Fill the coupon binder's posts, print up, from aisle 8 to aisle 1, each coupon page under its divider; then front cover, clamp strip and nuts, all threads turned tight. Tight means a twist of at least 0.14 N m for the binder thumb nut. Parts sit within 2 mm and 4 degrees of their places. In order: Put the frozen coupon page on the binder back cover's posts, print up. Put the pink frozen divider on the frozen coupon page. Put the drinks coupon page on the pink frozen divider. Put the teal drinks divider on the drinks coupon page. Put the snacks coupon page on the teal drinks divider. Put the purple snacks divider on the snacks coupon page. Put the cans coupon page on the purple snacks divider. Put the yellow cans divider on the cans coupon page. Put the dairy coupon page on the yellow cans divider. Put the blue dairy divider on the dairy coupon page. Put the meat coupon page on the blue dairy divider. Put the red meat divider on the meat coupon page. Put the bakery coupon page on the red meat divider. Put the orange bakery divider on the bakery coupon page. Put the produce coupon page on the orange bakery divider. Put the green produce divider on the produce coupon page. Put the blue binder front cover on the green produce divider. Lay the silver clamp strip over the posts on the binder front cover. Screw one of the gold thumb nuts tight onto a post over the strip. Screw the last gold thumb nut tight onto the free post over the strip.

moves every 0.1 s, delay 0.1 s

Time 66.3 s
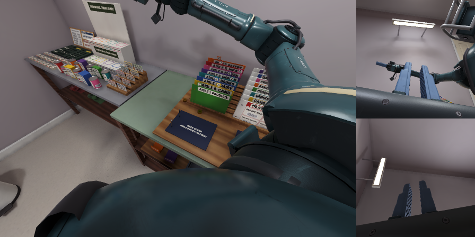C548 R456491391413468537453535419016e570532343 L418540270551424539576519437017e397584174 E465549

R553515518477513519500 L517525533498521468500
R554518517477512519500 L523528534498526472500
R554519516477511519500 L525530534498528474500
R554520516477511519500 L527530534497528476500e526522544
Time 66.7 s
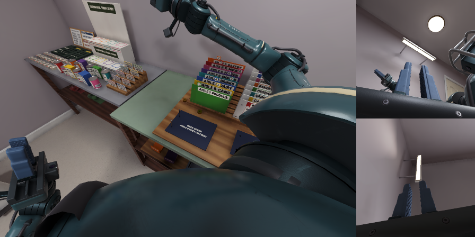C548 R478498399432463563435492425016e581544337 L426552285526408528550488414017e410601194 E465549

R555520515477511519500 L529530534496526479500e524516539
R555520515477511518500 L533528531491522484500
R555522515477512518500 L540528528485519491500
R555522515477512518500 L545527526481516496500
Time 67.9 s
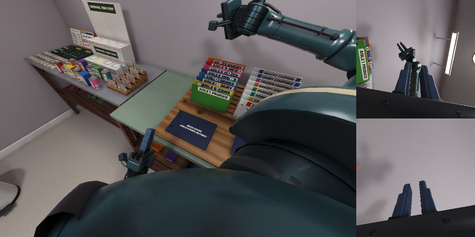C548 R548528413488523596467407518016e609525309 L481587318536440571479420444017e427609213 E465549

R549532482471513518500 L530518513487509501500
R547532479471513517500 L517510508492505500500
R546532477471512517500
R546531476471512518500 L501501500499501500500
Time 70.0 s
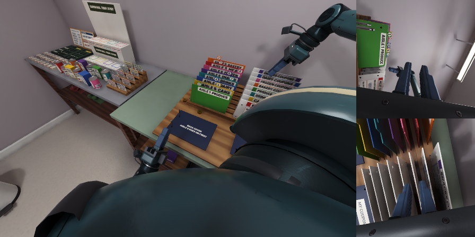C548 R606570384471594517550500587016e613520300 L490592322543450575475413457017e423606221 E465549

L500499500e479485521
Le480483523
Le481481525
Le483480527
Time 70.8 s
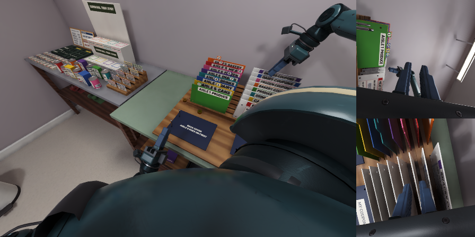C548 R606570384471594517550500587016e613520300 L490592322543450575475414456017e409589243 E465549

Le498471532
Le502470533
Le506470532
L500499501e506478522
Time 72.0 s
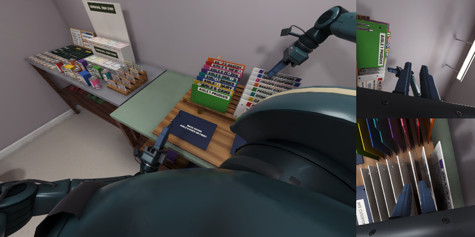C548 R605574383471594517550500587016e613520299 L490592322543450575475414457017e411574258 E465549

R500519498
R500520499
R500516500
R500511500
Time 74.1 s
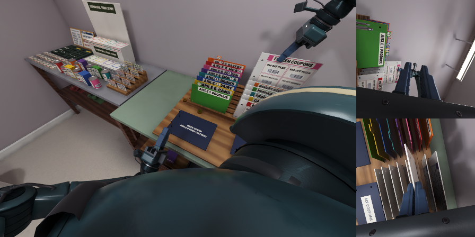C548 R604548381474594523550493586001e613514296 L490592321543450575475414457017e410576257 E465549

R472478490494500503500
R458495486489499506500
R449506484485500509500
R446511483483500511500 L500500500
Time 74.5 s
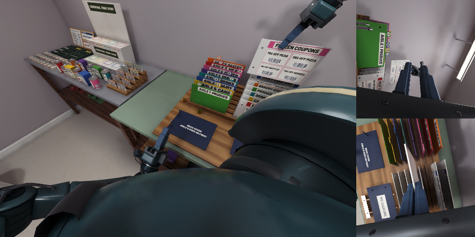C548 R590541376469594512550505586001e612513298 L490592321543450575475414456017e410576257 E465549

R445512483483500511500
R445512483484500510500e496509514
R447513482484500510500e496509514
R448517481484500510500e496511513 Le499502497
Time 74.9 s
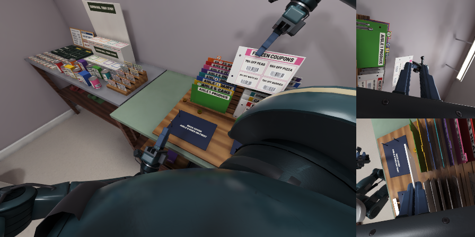C548 R567546369455589491548533582001e610516304 L490592321543450575475414457017e410576257 E465549

R450521482485500509500e496511513
R451524482485500509500
R452525481486500509500
R452525481486500508500
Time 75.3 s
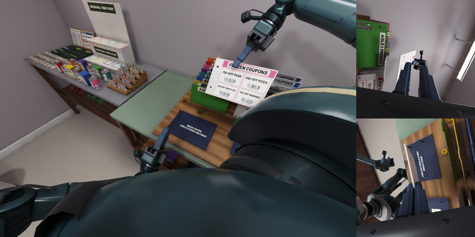C548 R546555361444578472542556572001e608522309 L490592321543450575475413457017e410577256 E465549

R453524482486500508500
R452524482486500508500
R453524483486500508500
R454524483487500508500
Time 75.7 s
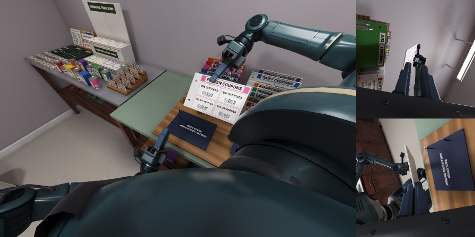C548 R523566352435562455533576556001e605532317 L490592321543450575475414457017e410577256 E465549

R456522484487500508500
R465517487490500506500
R476512491493500504500
R488506496
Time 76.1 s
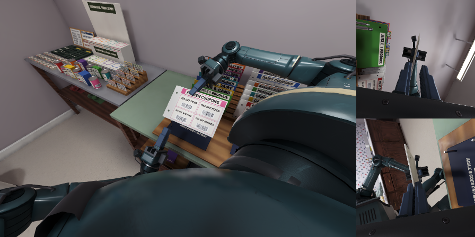C548 R509574347430549448526585545001e600542322 L490592321543450575475413457017e410577256 E465549

R497502498499500501500
hold
hold
L501498502
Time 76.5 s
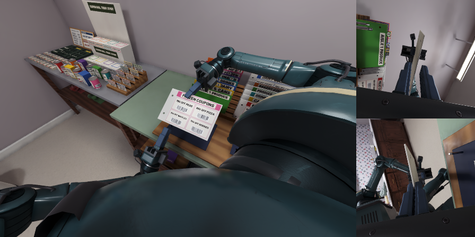C548 R507575346430547447525587543001e599543322 L490592321543450575475414457017e410577256 E465549

L503496505
L505493508
L506492510
L505493509
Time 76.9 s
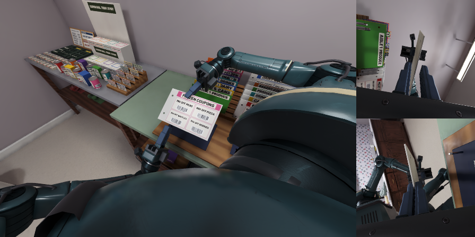C548 R507575346430547447525586543001e599543322 L492590324543450575475414457017e411576257 E465549

L504494507
hold
hold
hold
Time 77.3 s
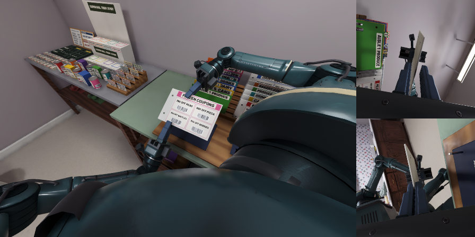C548 R507575346430547447525586544001e599543322 L493588326543450575475414456017e412575258 E465549

L500500500500500500483
hold
hold
hold
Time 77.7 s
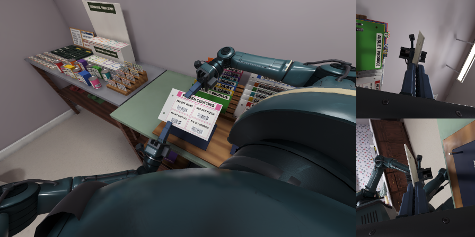C548 R507575346430547447525586544001e599543322 L493588326543450575475414456002e412575258 E465549

hold
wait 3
R499500500499500500514
hold
hold
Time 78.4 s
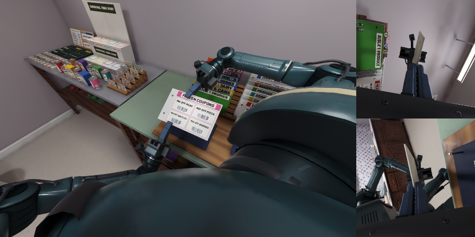C548 R507575346430547446525587543011e599543323 L493588326543450575475413457001e412575258 E465549

hold
R501499501
R503497504
R507492512
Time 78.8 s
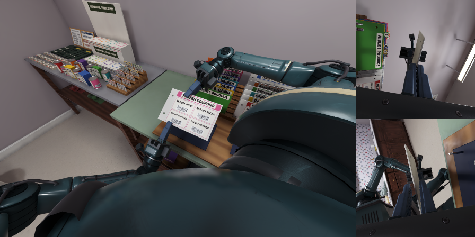C548 R508574347430547446525587543015e599543323 L493588326543450575475413457001e412575258 E465549

R512484522
R514482527502500499500
R513487527504499497500 L500500500499500500500
R507498519507497494500 L502504502498500501500
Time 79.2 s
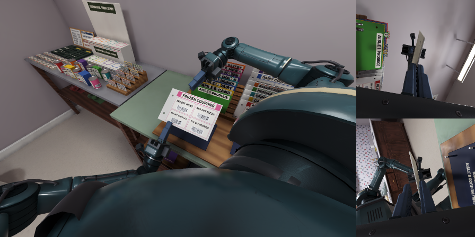C548 R513568357431549447526585545015e596546326 L493588326543450575475413457001e411575258 E465549

R499509510510496490500 L504509504495500503500
R493518504512495488500 L509516507491500505500e503498503
R491521502513495487500 L512522510487500507500e504497505
R490521501513496487500 L515525511485500508500e505497505
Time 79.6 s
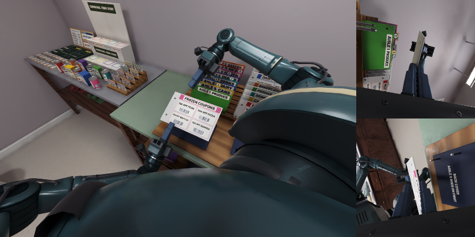C548 R511574360444568452535572560015e591549330 L496594329546463580481407468001e413575259 E465549

R489521500513496487500 L516524510484500509500
R487520500514497487500 L516519507484500509500
R484521500514498487500 L516514504484500509500
R483520500514499488500 L515509501487500507500
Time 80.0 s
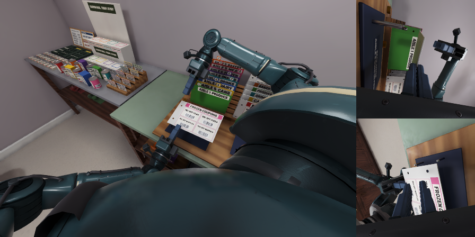C548 R505583360461585466544550574015e585551333 L503603332549489586495401490001e414573261 E465549

R484519500514499488500 L511504499491500505500
R484519500514498488500 L506502499494500503500
R484519499514498488500
R486516500512499490500 L501500500
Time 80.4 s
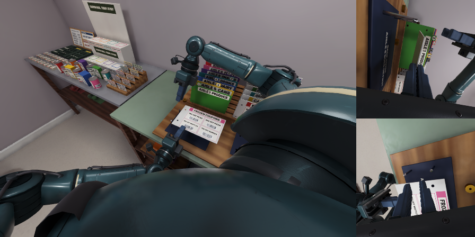C548 R498591360477596484549526583015e577554337 L506604332550500587500400500001e415571263 E465549

R490511500509499492500
R494506500506499495500 L500500500500500500500
hold
hold
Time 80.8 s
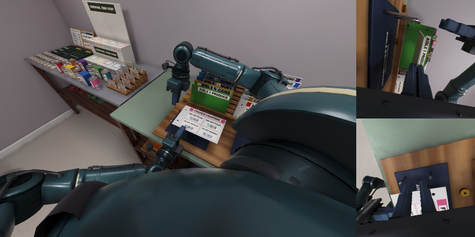C548 R495594360485599493549514586015e573556339 L506604332550500587500400500001e415571263 E465549

hold
hold
L497500502
L493501504
L487501506500501500500
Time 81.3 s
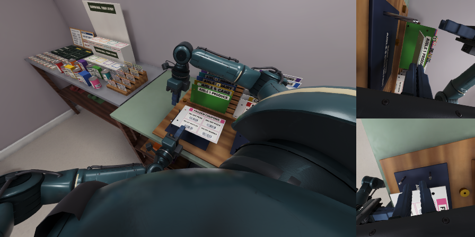C548 R495594360485599493549514586015e573555338 L505605333550500587500400500001e414571263 E465549

L484502508
L485503508500501500500
L489504506
L493503503
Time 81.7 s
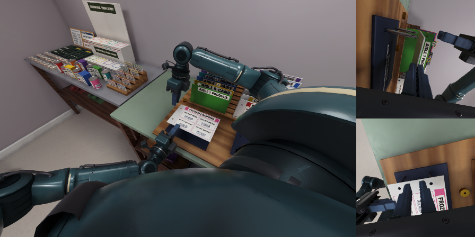C548 R495594360485599492550514586015e573555338 L499606336551501586500400500001e411570262 E465549

L497503501
hold
hold
hold
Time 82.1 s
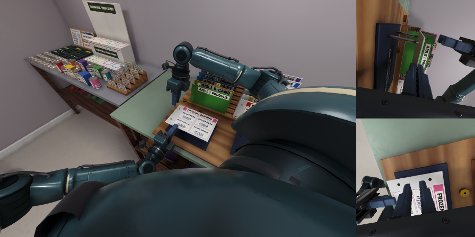C548 R496594360485599492550514586015e573555338 L498607336551501586500400500001e411570261 E465549

R506495504 L500501500
R515489510501500501500 L500502500
R526481517503500502500 L500504500
R533476521504501502500 L501506500e503501502
R538472525504501502500e528479489 L501506500501501500500
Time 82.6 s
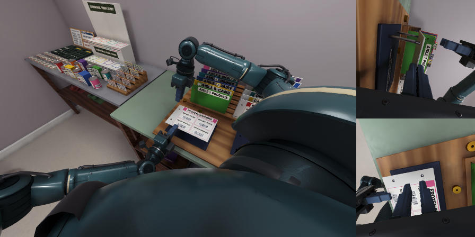C548 R505587366483598496550512586015e580551336 L498608336551501586500400501001e411570261 E465549

R539473526504500503500 L501504500
R540476526504500503500 L500503500
R541481526504500502500 L500502500
R542487528504500502500 L500501501500499500500
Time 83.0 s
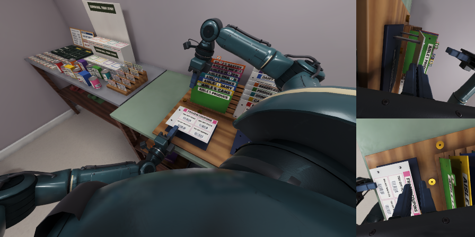C548 R520577376480598501550509586015e590543331 L499610336551500586500400500001e412571262 E465549

R544491530505501503500 L499501501
R545494530505501503500 L499501500
R546494530505500503500 L499500498500501500500
R545494530505500503500 L500500498
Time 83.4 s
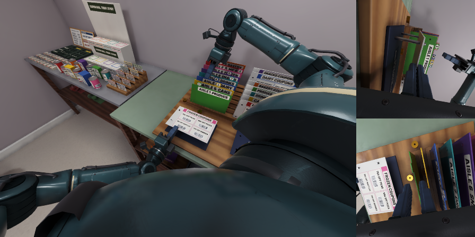C548 R539574388476597508550506587015e597539325 L498610336551500586500400500001e412571261 E465549

R545494530505501503500 L501500500500501500500
R544494530505501502500 L501501501
R542495528505500502500
R533496522504500502500 L500501500
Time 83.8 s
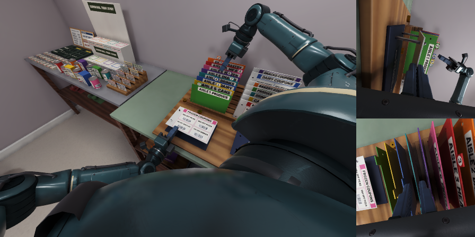C548 R558571401472595514550502587015e598538325 L498610336552500586500400500001e412571261 E465549

R523497515
R511499508501500500500
hold
R500500500 L500500500500499499500
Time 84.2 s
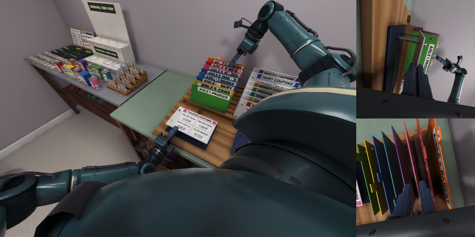C548 R567570407470594516550501587015e596539326 L498611336552500586500400500001e412571261 E465549

hold
L500499500500500500500
hold
hold
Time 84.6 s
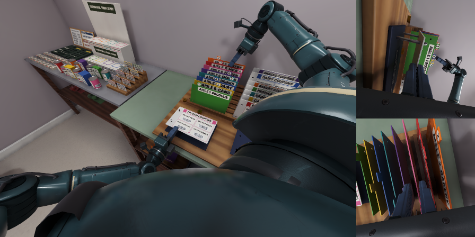C548 R567570407470594517550500587015e597539326 L498610336551500586500400500001e412571261 E465549

R500503500 L500503500
R500507499 L500507500
R500512499 L500511500
R500517499 L500513500
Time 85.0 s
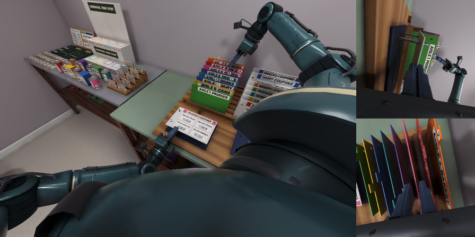C548 R567572406470594517550500587015e597539325 L498612336551500586500400500001e413573261 E465549

R500519499 L500512500
R500518498500501499500 L500509500
R500514498
R500509499500500500500
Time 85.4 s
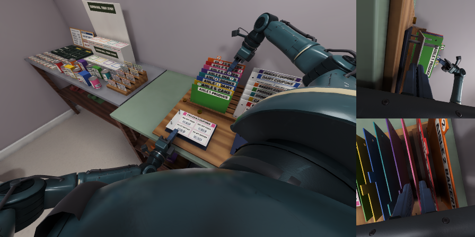C548 R567580406471594517551500586015e599539323 L498617336551500586500400500001e414575260 E465549

R500505500
hold
hold
hold
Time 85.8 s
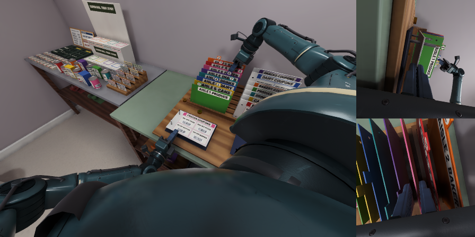C548 R567582406471594517550500586015e599539323 L498617336551500586500400500001e414575260 E465549

R500500500500500500484 L499500500500500500516
hold
L500500500
hold
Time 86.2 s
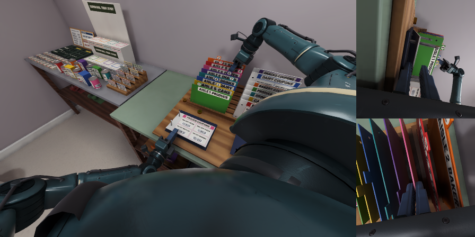C548 R567582406471594517550500586002e599539323 L498617336551500586500400500018e414575260 E465549

hold
R500499500
R500495500 L500500499
R500487500 L501500497
R499476499 L502500493
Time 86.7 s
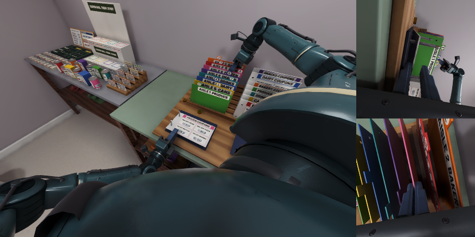C548 R567580405471594517550500586001e599539323 L498617336551500586500400500018e414575260 E465549

R499464499501500499500 L504500488
R499456498502500499500 L506500484
R498450497503500498500 L507500482e499503497
R498448497504500498500 L506497482502500499500e498503497
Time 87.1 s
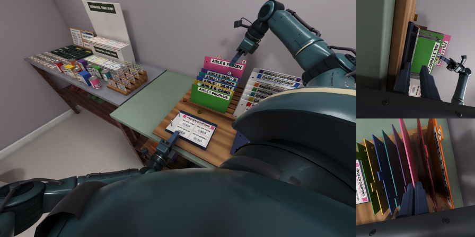C548 R566565405472594519550498586001e597538326 L500617330551500586500400500017e413576259 E465549

R498446497504500498500e487492512 L502491484505500497500e497503495
R497450496e485489513 L497483488508500495500e495503494
R495454493e484488513 L492474492513500492500e495502494
R491469487498500501500 L488469495516499491500e495502495
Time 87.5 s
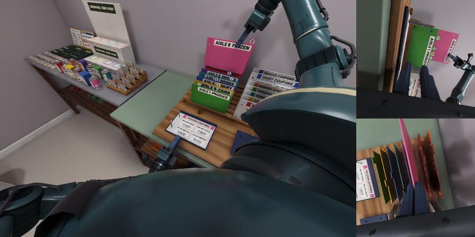C548 R565543403474594522550493586001e590534331 L500611324551490585495401491017e411578256 E465549

R486488479493500504500e501495499 L487467496516499490500e496501497
R482504472488500508500e510498492 L488467495516500490500e497500498
R480513467485500510500e514502489 L488468495516500491500e499500499
R478516465483500510500e514504488 L489474496514499492500
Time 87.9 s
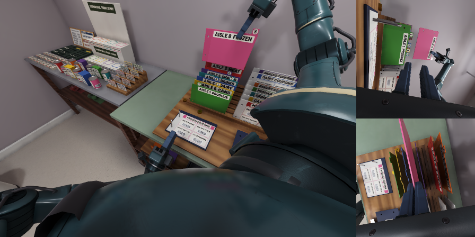C548 R559538394467594512550507586001e593533329 L495598322547463580481407469017e410578255 E465549

R477516465483500510500 L492482497510499494500
R476517465483499510500 L496489498506500496500
R477519464483499510500
R476522463483500510500
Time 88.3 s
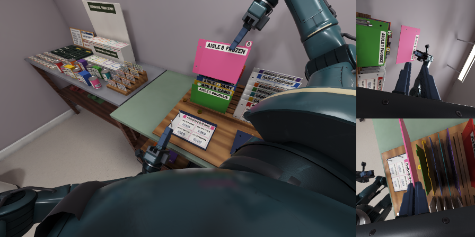C548 R549545379455589490547534582001e599534323 L492591321543450575474413457017e410578255 E465549

R475525462483501510500
R474528460483500510500
R475529460483500510500
R475529461483500510500
